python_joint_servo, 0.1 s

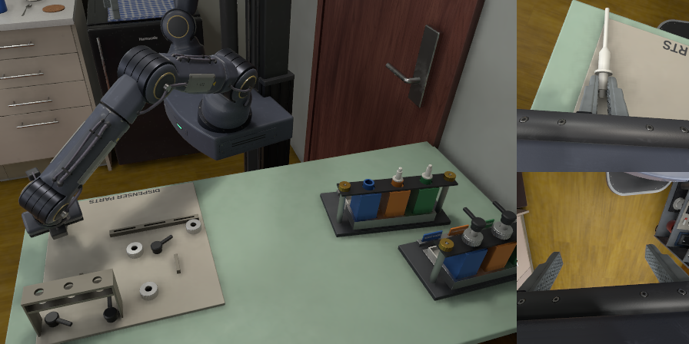R joints 20 -22 18 115 -13 85 -2, 252 -279 305, 0 0 -100, 0 100 0, 110. L joints 24 57 -4 58 18 72 58, 575 327 24, 2 -57 -82, -100 -3 0, 11. Torso joints 533. Base. Camera 510 1196 775, -37 -69 -62, -88 47 1
right.servo_j([0.354, -0.391, 0.316, 2.005, -0.231, 1.491, -0.043])
right.gripper.move(0.110)
left.servo_j([0.419, 0.997, -0.076, 1.009, 0.318, 1.252, 1.020])
left.gripper.move(0.011)
torso.move(0.533)
base.move(0.000, 0.000, 0.000)

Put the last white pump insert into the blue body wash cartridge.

left.servo_j([0.415, 0.964, -0.078, 1.023, 0.317, 1.271, 1.027])
left.gripper.move(0.008)
